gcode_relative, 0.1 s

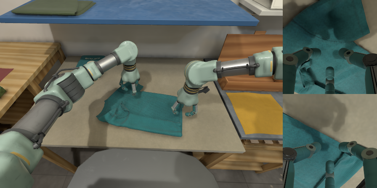R 477 -175 55, 0 0 -100, -99 13 0, 39, tips 0 -28 147, 24 14 147, -24 14 147. L 601 83 56, 0 1 -100, 80 -60 0, 39, tips 0 28 147, 24 -14 146, -24 -14 146. Base. Head 3 49. Camera 106 3 593, 66 3 -75, 5 -100 0

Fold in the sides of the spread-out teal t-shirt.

T1 G91 G1 X0.6 Y-0.3 Z-1.4 A0.0 B0.0 C0.0 S39.4
T2 G91 G1 X0.9 Y-1.0 Z-1.0 A0.0 B0.1 C-0.7 S38.8
